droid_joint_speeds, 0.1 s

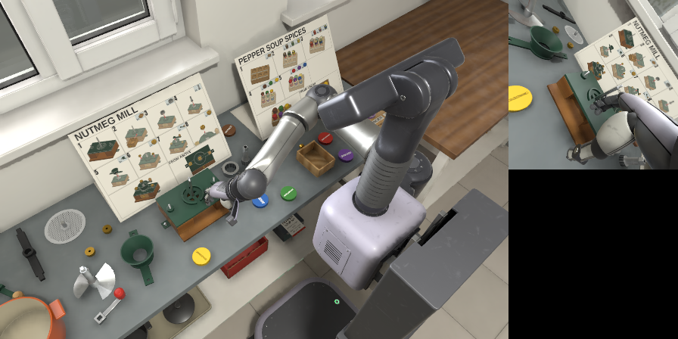R joints 92 10 80 119 50 83 -83, 376 139 113, 0 -1 -100, 96 29 0, 67, tips 13 -1 104, 20 80 106, 5 79 106, -8 34 55. Torso joints 691. Base. Camera -118 421 1019, 47 -38 -79, -63 -78 0

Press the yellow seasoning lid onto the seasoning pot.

[-0.12, -0.68, -0.11, -0.53, -0.14, -0.18, -0.03, 0.16, 0.000, 0.000, 0.000, 0.000, 0.000, 0.000, 0.000, 0.000, 0.000, 0.000, 0.000, 0.000, -0.004, 0.000, 0.000, 0.00]
